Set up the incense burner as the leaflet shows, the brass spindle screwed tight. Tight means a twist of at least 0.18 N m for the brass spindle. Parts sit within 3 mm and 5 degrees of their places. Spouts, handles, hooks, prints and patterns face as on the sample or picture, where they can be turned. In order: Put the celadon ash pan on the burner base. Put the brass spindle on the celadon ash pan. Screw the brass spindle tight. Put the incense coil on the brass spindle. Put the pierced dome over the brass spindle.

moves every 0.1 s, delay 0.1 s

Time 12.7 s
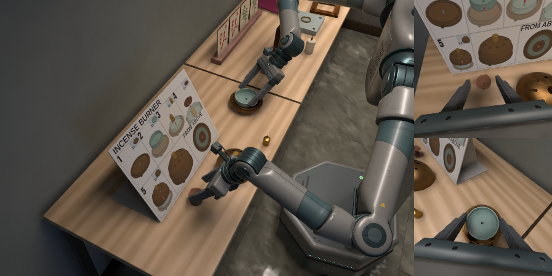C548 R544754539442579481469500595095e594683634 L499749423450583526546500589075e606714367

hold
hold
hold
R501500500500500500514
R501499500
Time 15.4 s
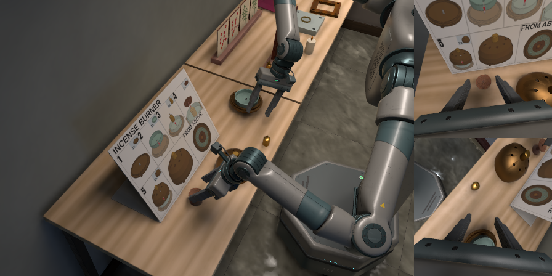C548 R554749508471595484407469481051e577642592 L499749423450583526546500589075e606714367

R514500465515455497500
R513500467514454496500
R512501470513454496500
R511501473512453496500
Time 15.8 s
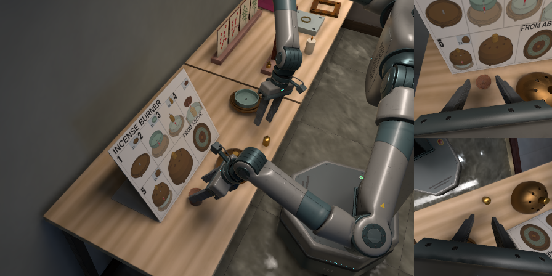C548 R558749497482598489428480433051e575640578 L499749423450583526546500589075e606714367

R510501476511453495500
R509500480510453495500e497511473
R508500483509453494500
R506499486508454494500
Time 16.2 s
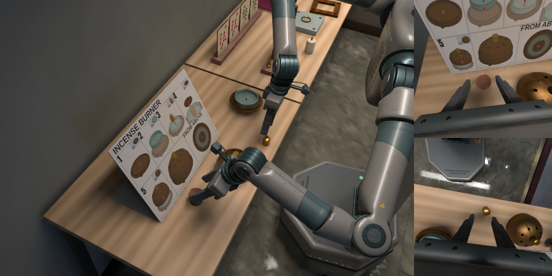C548 R561750490493600494471492404051e574643569 L499749423450583526546500589075e606714367

R505500490507459495500
R504499493505467495500
R503499496503478497500
hold
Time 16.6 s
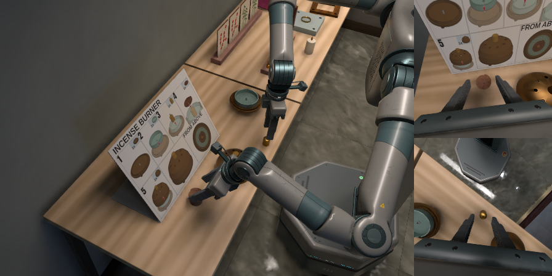C548 R562750487500600500512500401051e573647564 L499749423450583526546500589075e606714367

hold
hold
hold
hold
R500504501
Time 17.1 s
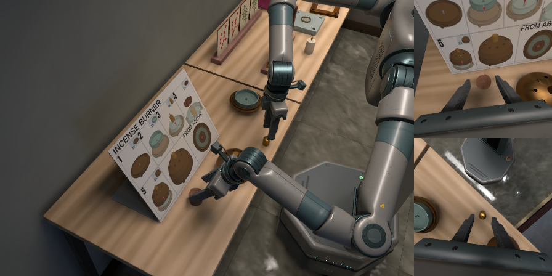C548 R562750487500600500515500401051e573648564 L499749423450583526546500589075e606714367

R500509501
R500518501
R500523502
R501525502
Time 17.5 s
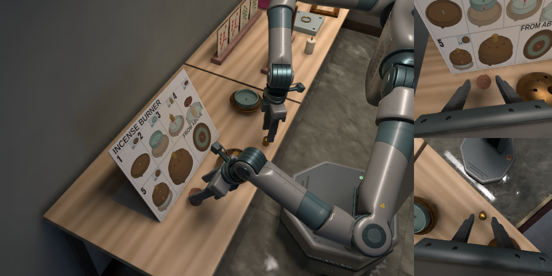C548 R561756487500600500514500401051e573651563 L499749423450583526546500589075e606714367

R501522501500500500484e497522498
R501517501
R501512501
hold
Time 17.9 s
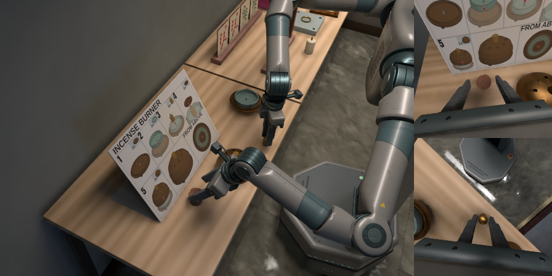C548 R561761487501600500515500401035e572656563 L499749423450583526546500589075e606713367

hold
hold
R501499500500500500465
hold
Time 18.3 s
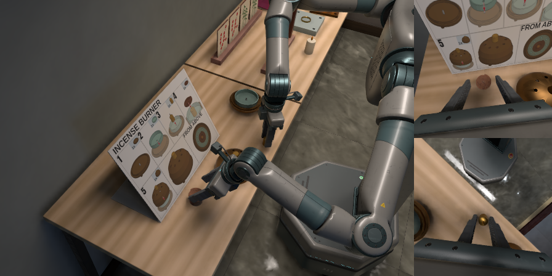C548 R561762487501600500515500401026e572657563 L499749423450583526546500589075e606713367

hold
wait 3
R502494501
R501488502500499501500
R499479508500495501500
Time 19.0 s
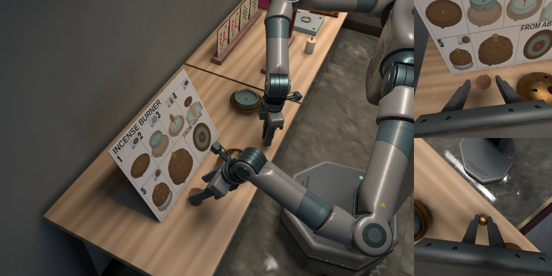C548 R561762487501600500515500401024e572656563 L499749423450583526546500589075e606713367

R496473517500491500500
R492472533500486500500
R488474547500482500500
R484478559500480500500
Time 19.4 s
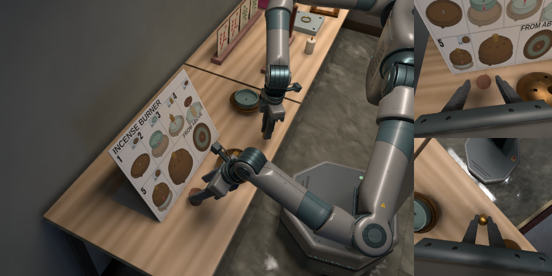C548 R559753495500600500528500404024e573651572 L499749423450583526546500589075e606713367

R482482565500479500500
R481486567500479500500
R482488568500479500500
R482491566500479500500e513497553
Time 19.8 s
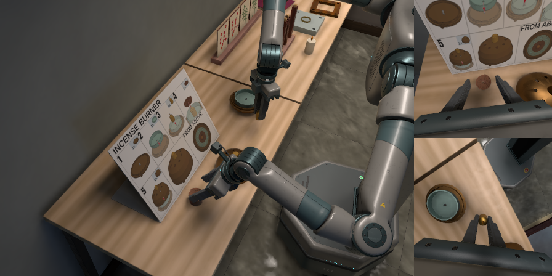C548 R553748514500600500547500412024e575648592 L499749423450583526546500589075e606713367

R484493562501478500500
R486497553501478500500
R488499544501479500500
R492503532500482500500
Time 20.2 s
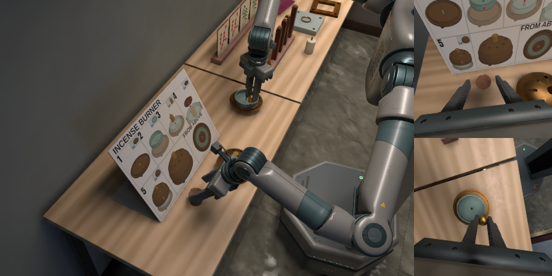C548 R548747533500600500567500426024e579648607 L499749423450583526546500589075e606713367

R495505521500485500500
R498505511
hold
hold
